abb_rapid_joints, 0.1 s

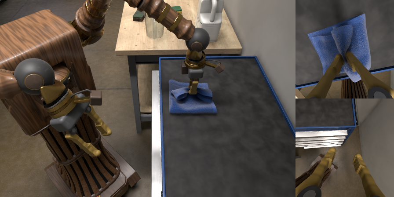R joints 129 26 74 102 102 65 -131, 501 -37 1147, 44 22 -87, 45 -89 1, 45. L joints 142 -4 -27 94 23 -52 11, 490 371 1028, 3 4 -100, 70 -72 0, 7. Torso joints 385. Camera 804 -142 1613, -50 45 -74, 70 72 -3
T_ROB_R: MoveAbsJ [129.4,25.6,73.9,101.7,101.9,65.3,-131.3], vmax, fine, tool0;
T_ROB_R: g_MoveTo 45.2;
T_ROB_L: MoveAbsJ [142.4,-4.0,-26.7,93.7,23.0,-51.7,10.8], vmax, fine, tool0;
T_ROB_L: g_MoveTo 7.3;
Set_torso [384.6];

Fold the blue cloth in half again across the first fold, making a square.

T_ROB_R: MoveAbsJ [129.4,25.7,73.9,101.7,101.8,65.3,-131.3], vmax, fine, tool0;
T_ROB_L: MoveAbsJ [142.5,-2.9,-27.0,96.1,22.8,-49.1,9.3], vmax, fine, tool0;
T_ROB_L: g_MoveTo 4.6;
